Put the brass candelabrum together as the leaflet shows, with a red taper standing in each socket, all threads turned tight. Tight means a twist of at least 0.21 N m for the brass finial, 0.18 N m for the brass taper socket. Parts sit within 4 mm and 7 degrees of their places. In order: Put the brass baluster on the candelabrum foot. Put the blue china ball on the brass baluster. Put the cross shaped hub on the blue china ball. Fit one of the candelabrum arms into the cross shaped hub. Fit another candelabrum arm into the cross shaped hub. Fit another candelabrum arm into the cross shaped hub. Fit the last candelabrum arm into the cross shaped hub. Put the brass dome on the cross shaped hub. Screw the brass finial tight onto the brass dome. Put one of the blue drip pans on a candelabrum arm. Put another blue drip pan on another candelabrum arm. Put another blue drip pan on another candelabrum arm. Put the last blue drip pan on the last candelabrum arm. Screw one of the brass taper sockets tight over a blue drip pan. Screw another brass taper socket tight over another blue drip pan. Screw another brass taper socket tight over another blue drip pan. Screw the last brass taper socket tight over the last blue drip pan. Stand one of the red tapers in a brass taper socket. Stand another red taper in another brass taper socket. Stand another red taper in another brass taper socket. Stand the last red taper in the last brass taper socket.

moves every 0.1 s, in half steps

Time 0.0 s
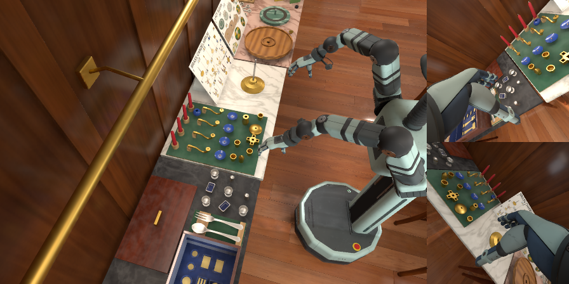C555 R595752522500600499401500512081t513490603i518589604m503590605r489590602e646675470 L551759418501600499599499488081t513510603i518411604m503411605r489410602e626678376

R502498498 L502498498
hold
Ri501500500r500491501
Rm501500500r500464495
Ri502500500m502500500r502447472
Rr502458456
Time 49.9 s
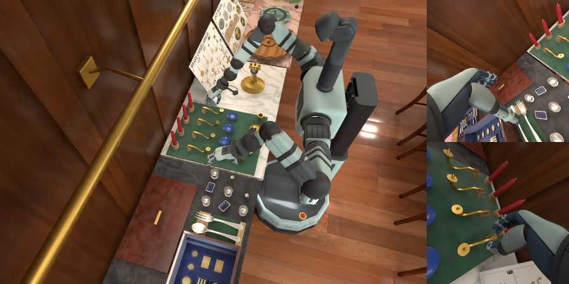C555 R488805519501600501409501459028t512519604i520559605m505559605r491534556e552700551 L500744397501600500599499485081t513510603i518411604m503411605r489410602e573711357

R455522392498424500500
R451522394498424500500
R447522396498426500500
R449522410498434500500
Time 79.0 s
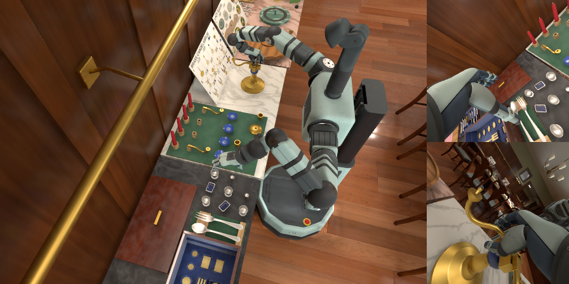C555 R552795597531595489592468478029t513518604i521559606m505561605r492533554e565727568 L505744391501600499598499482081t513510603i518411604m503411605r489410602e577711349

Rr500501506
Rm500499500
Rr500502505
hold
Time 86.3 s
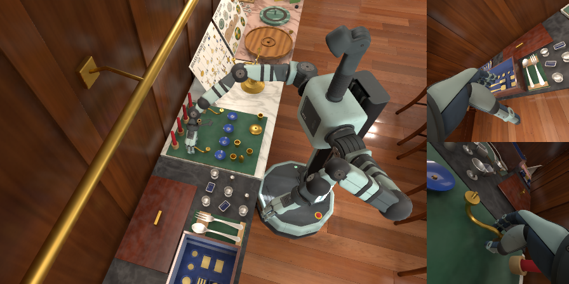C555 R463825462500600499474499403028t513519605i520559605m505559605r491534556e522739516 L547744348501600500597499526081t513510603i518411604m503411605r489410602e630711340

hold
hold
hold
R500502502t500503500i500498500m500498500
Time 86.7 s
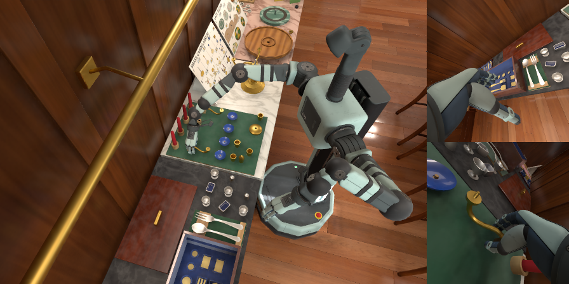C555 R463825462500600499474499403028t513519605i520559605m505559605r491534556e522740516 L547744348501600500597499526081t513510603i518411604m503411605r489410602e630711340

Rt500506500i500495500m500495500
R502502502i500495500m500495500
Rt500505500i500495500m500495500
Rt500505500i500495500m500495500
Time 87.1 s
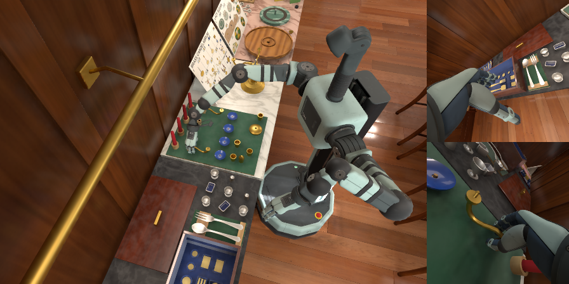C555 R463825462500600499474499403016t513525605i520553605m505553605r491534555e522740516 L547744348501600500597499526081t513510603i518411604m503411605r489410602e630711340

Rt499505500i500495500m500495500
Rt499505500i500494500m500495500
Rt500505500i500494500m500495500
Rt500505500i500494500m500495500
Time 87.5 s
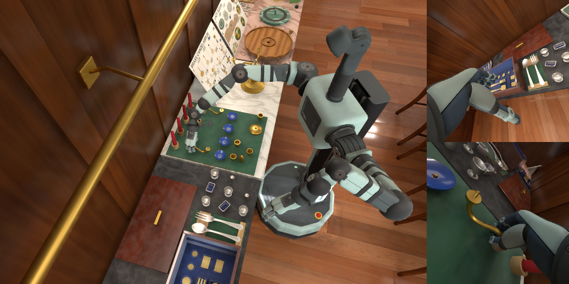C555 R463825462500600499474499403003t513531605i520546606m505547606r491534555e522740516 L547744348501600500597499526081t513510603i518411604m503411605r489410602e630711340

Rt500505500i500494500m500495500
Ri500497499m500499499
Rt501510497i498494498m500495498r500500499
Rt503522490i497489495m499490495r500500498
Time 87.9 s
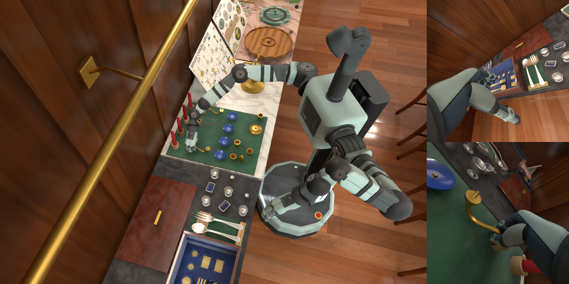C555 R463825462500600499474499403000t512535605i520542605m505543604r491534554e522740516 L547744348501600500597499526081t513510603i518411604m503411605r489410602e630711340

Rt505532481i495484492m499485491r500500498
Rt505532480m499486491r500500498
Rt505530482i494485492r500500498
Rt504527484m499491495r500500498
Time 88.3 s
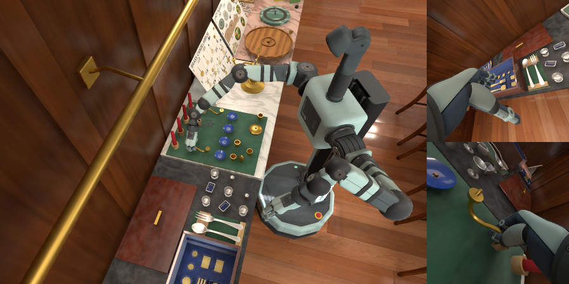C555 R463825462500600499474499403000t513540603i520540605m504536601r491534552e522740516 L547744348501600500597499526081t513510603i518411604m503411605r489410602e630711340

Rr500500498
Rr500501498
Rm499492494r500501498
Rr500501498
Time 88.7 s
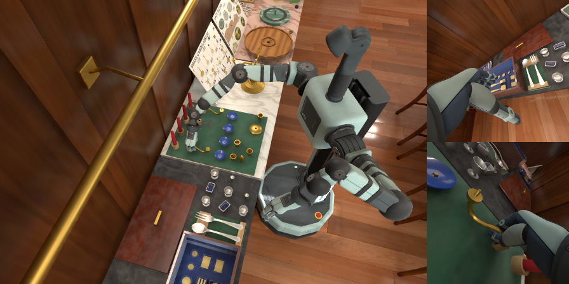C555 R463826462500600499474499403000t513540603i520540605m505536602r491536549e522740516 L547744348501600500597499526081t513510603i518411604m503411605r489410602e630711340

R504496500r500501498
Ri494484491
hold
Rr500500499
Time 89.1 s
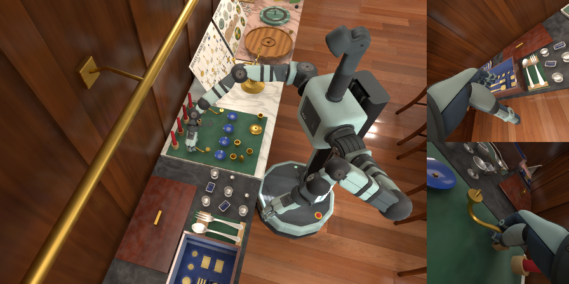C555 R463826462500600499474499403000t513540603i520540605m504536601r491537547e522740516 L547744348501600500597499526081t513510603i518411604m503411605r489410602e630711340

hold
R504490500
R504480500
R504462500
R504444502t503526485
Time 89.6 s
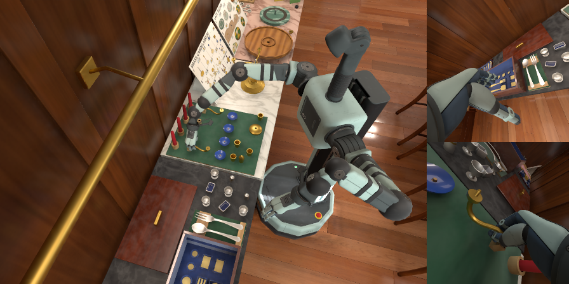C555 R463822462500600499474499403000t513540603i520540605m504536601r491537547e522737517 L547744348501600500597499526081t513510603i518411604m503411605r489410602e630712340

R502428502
R500418502e506454510
R502424502e508460514
R502444502
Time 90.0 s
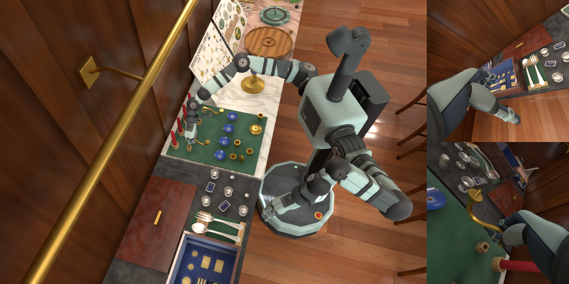C555 R463806462500600499474499403000t513540603i520540605m504536601r491537547e523726520 L547744348501600500597499526081t513510603i518411604m503411605r489410602e630711340

R502468502
R502488502
R502496502
hold
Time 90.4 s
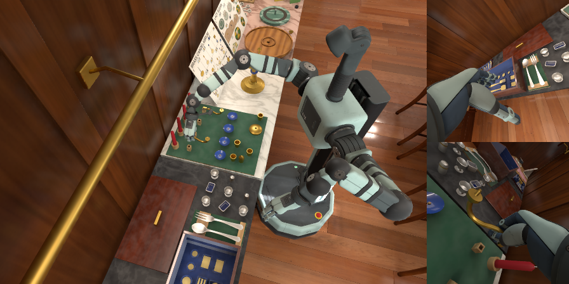C555 R463802462500600499474499403000t513541603i520540605m504536601r491537547e524724520 L547744348501600500597499526081t513510603i518411604m503411605r489410602e630711340

Rt502525485
R502498502
hold
B500500496
B500499485
B499498470
B499496455
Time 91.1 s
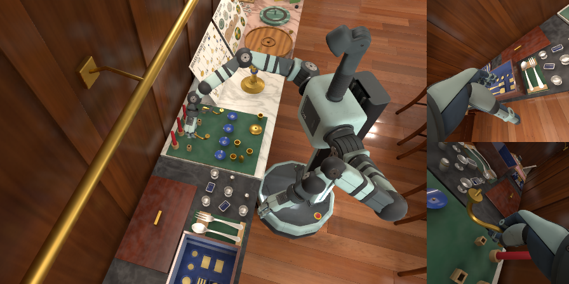C555 R463802469500600500470500405000t513541603i520540605m504536601r491537547e527724525 L542745352501600500598499521081t513510603i518411604m503411605r489410602e624711340

B499495443
B498495435
B498495432
B498495432
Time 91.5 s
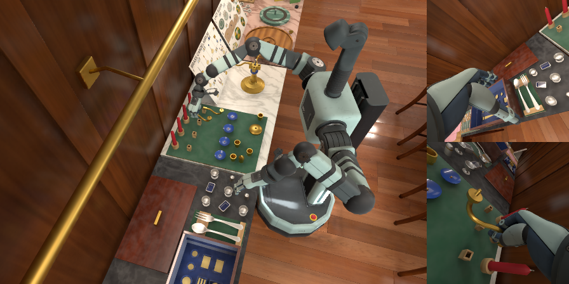C555 R467802503500600499452499412000t513541603i520540605m504536601r491537547e540724545 L522744373501600500600499502081t513510603i518411604m503411605r489410602e601711345

B499495437
B499496445
B499497457
B499498472
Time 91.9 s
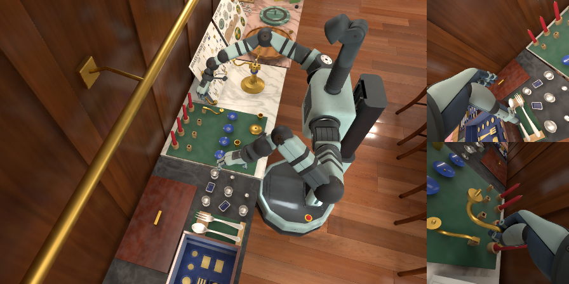C555 R476802531500600499438499422000t513541603i520540605m504536601r491537547e555724561 L508744394501600499599499485081t513510603i518411604m503411605r489410602e582711353

B500499488
Rt501524486
hold
hold
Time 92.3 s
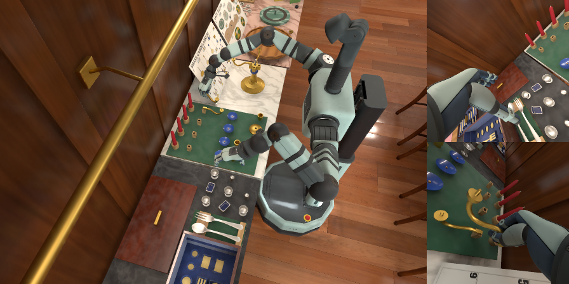C555 R478802534500600500436499423000t513540603i520540605m504536601r491537547e557724562 L507744396501600500599499483081t513510603i518411604m503411605r489410602e579711354

hold
hold
hold
hold
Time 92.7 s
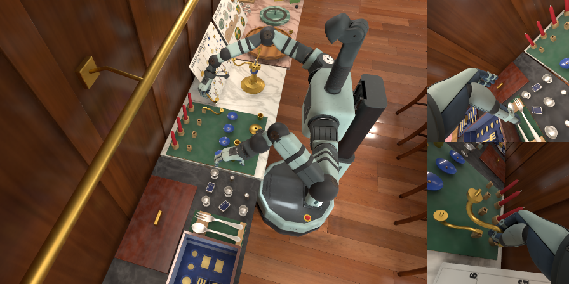C555 R478802534500600500436499423000t513540603i520540605m504536601r491537547e557724562 L507744396501600500599499483081t513510603i518411604m503411605r489410602e579711354

hold
R532498498
R558498496
R562496496
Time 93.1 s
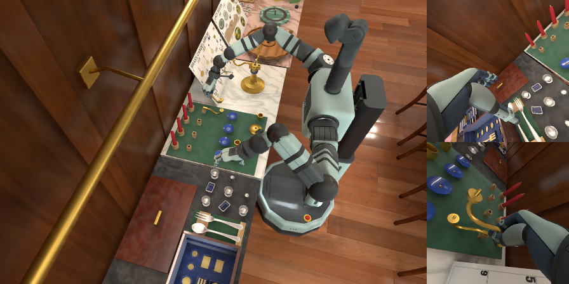C555 R485802534499600500436499423000t513541603i520540605m504536601r491537547e561720566 L507745396501600500599499483081t513510603i518411604m503411605r489410602e579711354

R550496496
R530498498
R510498500
hold
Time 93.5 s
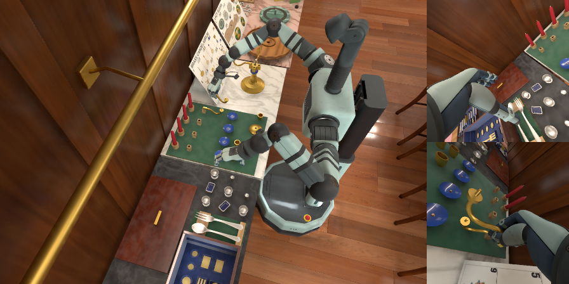C555 R490802533499600500436499423000t513541603i520540605m504536601r491537547e565717570 L507744396501600500599499483081t513510603i518411604m503411605r489410602e579711354

Rt500524486
hold
hold
hold
hold
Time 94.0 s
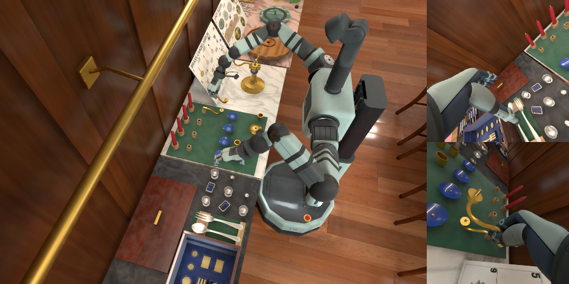C555 R490802533500600500436499423000t513541603i520540605m504536601r491537547e565717569 L507744396501600500599499483081t513510603i518411604m503411605r489410602e579711354

R502498502
hold
R502498502
hold
Rt500523487i494483491
B499500499
B495503489
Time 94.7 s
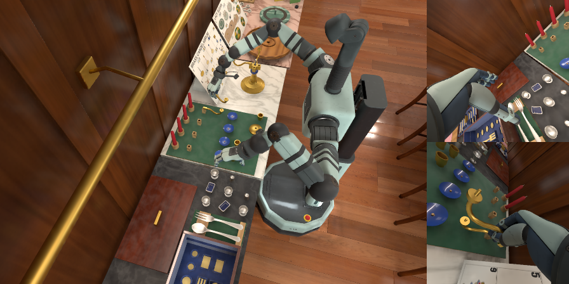C555 R490802534500600500436499423000t513540603i520541605m504536601r491537547e565717570 L507744396501600500599499483081t513510603i518411604m503411605r489410602e579711354

B488507472
B481512456
B478514449
B479512453
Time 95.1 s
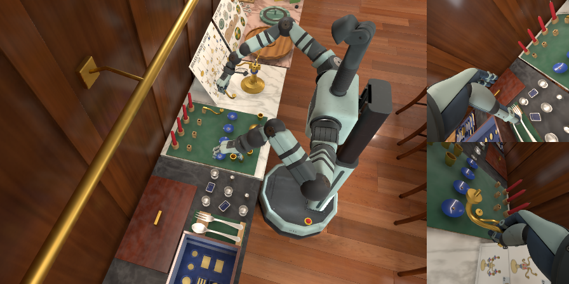C555 R505802544500600500428499431000t513540603i520541605m504536601r491537547e583717571 L506744405501600499596499472081t513510603i518411604m503411605r489410602e573712355

B485508466
Rt499523487 B494504485
hold
hold
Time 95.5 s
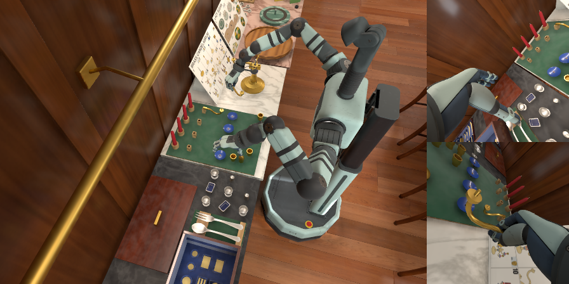C555 R513802548499600500424499435000t513540603i520541605m504536601r491537547e593718570 L505744409501600499594499466081t513510603i518411604m503411605r489410602e569711356

hold
hold
hold
R504498500
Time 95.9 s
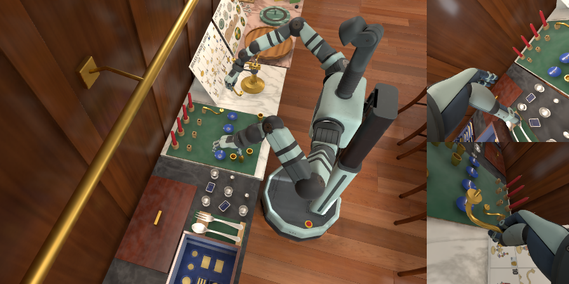C555 R513801548499600500424499435000t513540603i520540605m504536601r491537547e593717570 L505744409501600499594499466081t513510603i518411604m503411605r489410602e569711356

hold
hold
hold
Rt499522487
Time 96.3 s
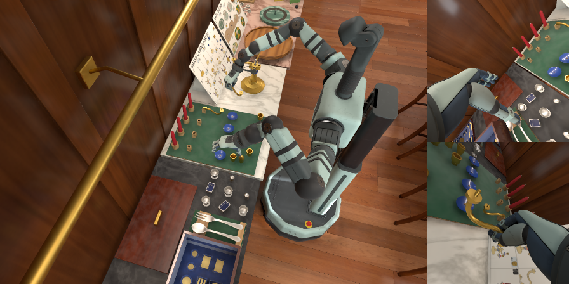C555 R513802548500600500424500435000t513540603i520541605m504536601r491537547e593717570 L505745410501600499594499466081t513510603i518411604m503411605r489410602e569711356

hold
hold
hold
R532490498496484502500
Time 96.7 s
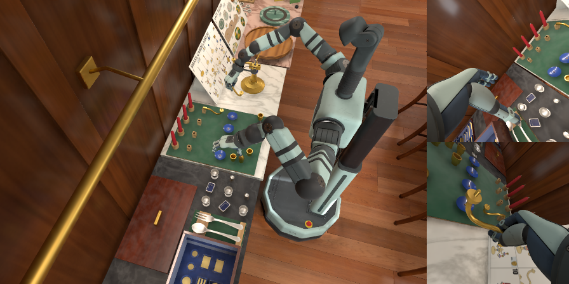C555 R513802548500600500424499435000t513540603i520540605m504536601r491537547e593717570 L505744409501600499594499466081t513510603i518411604m503411605r489410602e569711356

R564478498492466502500
R594464507490452502500
R614456521488444504500t498522488
R618454539486446502500
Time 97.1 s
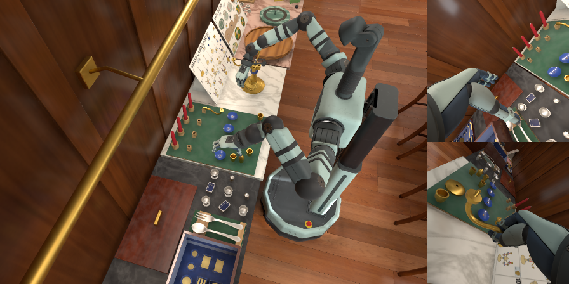C555 R531795550498600493449493414000t513540603i520540605m504536601r491537547e605712576 L505744409501600499594499466081t513510603i518411604m503411605r489410602e569711356

R612454555488454500500
R599456573492468498500
R587462589496484498500
R571472599
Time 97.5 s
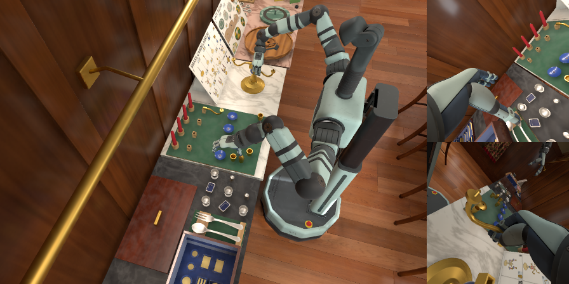C555 R552786565500599487471487405000t513540603i520540605m504536601r491537547e619707580 L505744410501600499594499466081t513510603i518411604m503411605r489410602e569711356

R553484600
R533502578
R516516548
R506512520
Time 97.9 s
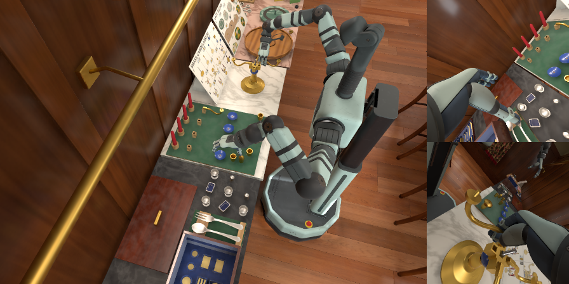C555 R560786582501599487471487405000t513540603i520540605m504536601r491537547e621709581 L505744410501600499594499466081t513510603i518411604m503411605r489410602e569711356

R502502504
hold
hold
hold
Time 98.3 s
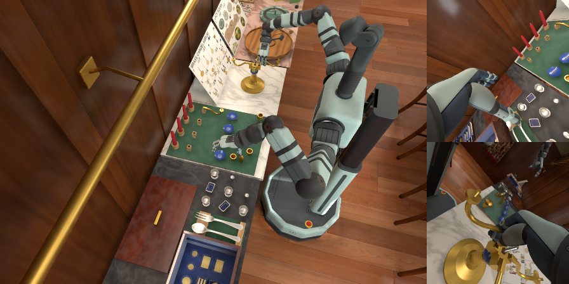C555 R560787583501599487471488405000t513540603i520540605m504536601r491537547e621709581 L505744410501600499594499466081t513510603i518411604m503411605r489410602e569711356

R502498500
R502500500
R502506498500500498500
R502514496500502498500t497521488
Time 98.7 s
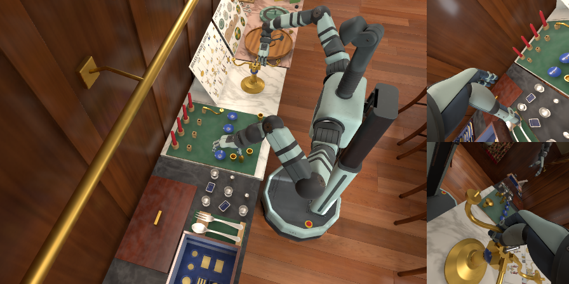C555 R560788583502599487471488405000t513540603i520540605m504536601r491537547e620710581 L505744410501600499594499466081t513510603i518411604m503411605r489410602e569711356

R502520496
R502526498
R502526498i493482490
R502524498
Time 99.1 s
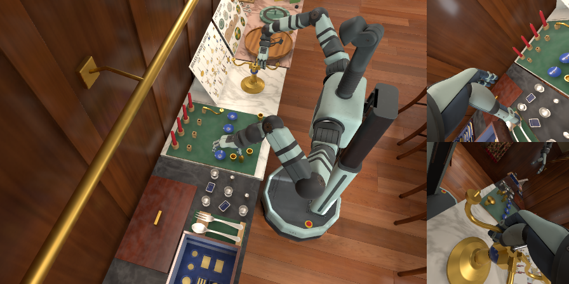C555 R560794582502599487470488405000t513540603i520540605m504536601r491537547e619712582 L505744410501600499594499466081t513510603i518411604m503411605r489410602e569711356

hold
R502502498i493484491
hold
hold
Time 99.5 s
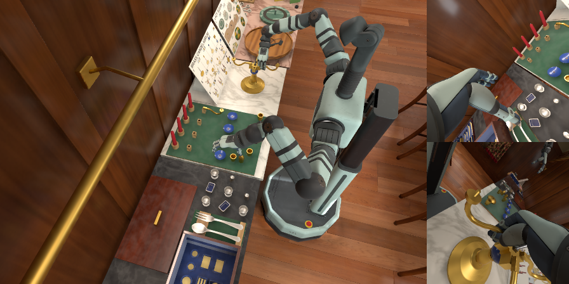C555 R560795582502599487470488405000t513540603i520539604m504536601r491537547e618713582 L505744410501600499594499466081t513510603i518411604m503411605r489410602e569711356

Ri494485492
hold
Ri494484491
Rt497521489i493483490
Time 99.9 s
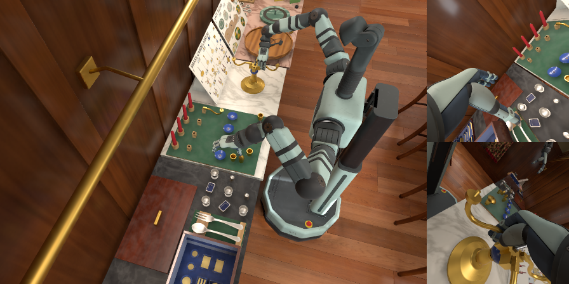C555 R560795582502599487470488405000t513540603i520540605m504536601r491537547e618713582 L505744410501600499594499466081t513510603i518411604m503411605r489410602e569711356

R502500500t497516492i495486493m499494496
Rt499505498i499496499m500498499
R502498498t500499500i500501501m500501500
Ri499500500
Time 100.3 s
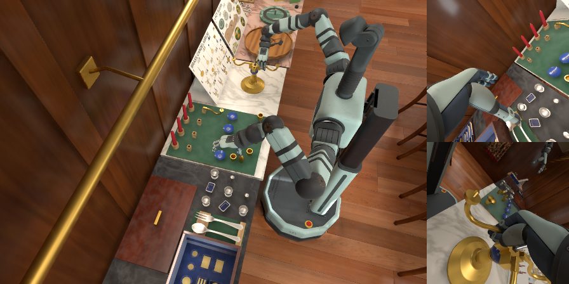C555 R560795582502599487470488405000t514539603i521542606m505536602r491537547e618713582 L505744410501600499594499466081t513510603i518411604m503411605r489410602e569711356

Rt499499500
Ri499500500m500502500
R502498500t500497500i500504500m500504500
Rt499491501i500508499m500509502r500499502
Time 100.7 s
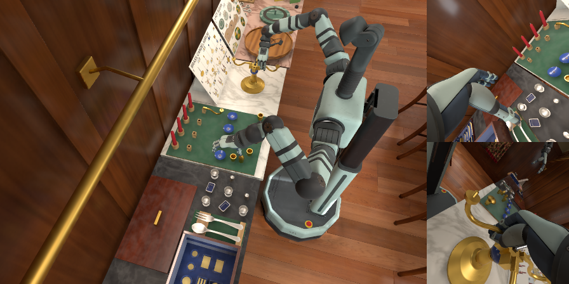C555 R560794582502599487470488405000t514538603i521545606m504538601r491536547e618713582 L505744410501600499594499466081t513510603i518411604m503411605r489410602e569711356

Rt499483501i499512498m500514503r500499504
Rt498482501i500512499m501517503r501497506
Ri499510500m501514502r500498506
Rt500494501r500500505
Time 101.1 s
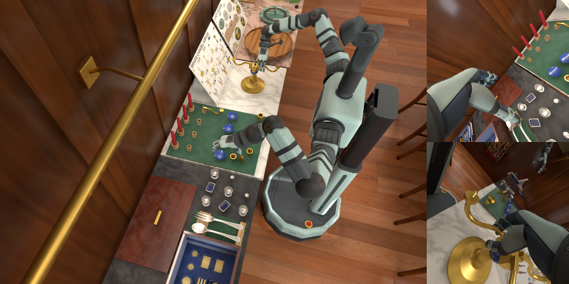C555 R560794582502599487470488405025t512520604i520559605m505557604r492534553e618713582 L505744410501600499594499466081t513510603i518411604m503411605r489410602e569711356

Rm500504501r500500505
Rr500500505
hold
hold
